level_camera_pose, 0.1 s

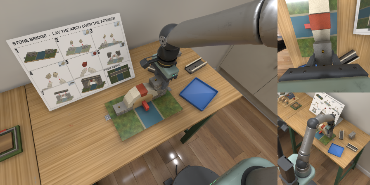R 110 501 398, 0 100 0, -48 0 88, 44. Camera 598, 3 82 56, 100 -3 0
R527625350500600500452500588044

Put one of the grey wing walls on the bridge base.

R527625349500600500452500587034
